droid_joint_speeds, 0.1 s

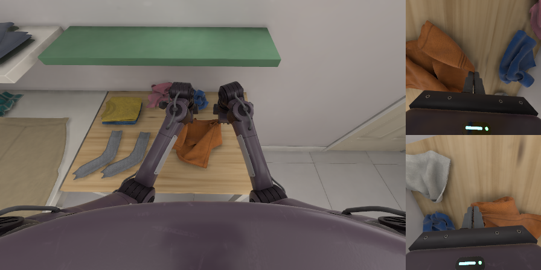R joints 18 -5 -15 95 -8 -100 -65, 552 -84 85, 23 5 -97, -97 3 -23, 3. L joints 21 -4 -25 92 18 -100 -83, 556 59 85, 22 -5 -97, 98 -1 22, 2. Torso joints 744. Base. Head 0 58. Camera 123 0 640, 53 0 -85, 0 -100 0

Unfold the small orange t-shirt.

[0.45, -0.15, 0.25, -0.88, 0.02, 0.02, -0.13, 1.00, 0.43, -0.27, 0.34, -0.90, -0.15, 0.01, -0.19, 0.99, 0.000, 0.000, 0.000, 0.00, 0.00, 0.00]
